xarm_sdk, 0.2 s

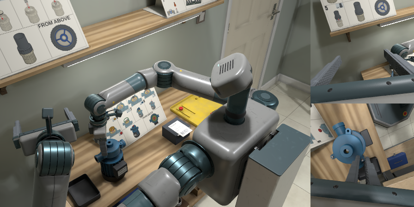R 507 250 1011, -1 0 -100, -83 55 1, 15. L 411 480 1396, 92 -26 -28, -28 -96 -3, 128. Base. Camera -288 668 1939, 58 -54 -61, -68 -73 -1
right.set_servo_cartesian([506.7, 249.7, 1011.3, 179.6, -0.2, -123.7])
right.set_gripper_position(103)
left.set_servo_cartesian([411.2, 480.0, 1395.9, -173.9, -73.4, -22.2])
left.set_gripper_position(850)
base.move(0.0, 0.0, 0.0)

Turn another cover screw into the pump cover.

right.set_servo_cartesian([506.2, 249.5, 1010.3, 180.1, -0.4, -112.2])
left.set_servo_cartesian([411.1, 480.0, 1395.9, -173.6, -73.5, -22.5])
base.move(0.0, -0.1, 0.0)
